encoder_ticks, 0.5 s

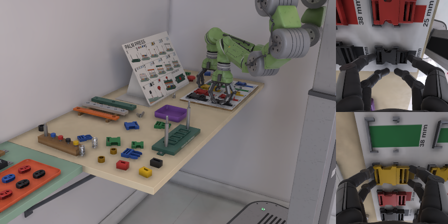R joints -9 0 41 62 46 -129 -135, 519 -125 27, 1 0 -100, -98 -19 -1, 74, tips 18 -46 147, 18 44 146, -18 44 146, -18 -46 146. L joints -32 -40 80 55 39 -121 84, 363 30 26, -1 5 -100, -98 -19 0, 67, tips 18 41 146, 18 -42 146, -18 -12 144, -18 13 144. Torso joints 730. Base. Camera -516 1560 657, 57 -74 -37, -78 -62 4
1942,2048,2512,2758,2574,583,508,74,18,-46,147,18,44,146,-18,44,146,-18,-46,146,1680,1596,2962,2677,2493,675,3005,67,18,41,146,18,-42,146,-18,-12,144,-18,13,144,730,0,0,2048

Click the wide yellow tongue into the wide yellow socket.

1941,2062,2492,2768,2585,565,521,82,18,-51,147,18,49,146,-18,50,146,-18,-51,146,1680,1596,2963,2675,2495,672,3005,66,18,47,147,18,-44,147,-18,-33,148,-18,33,148,730,0,0,2048
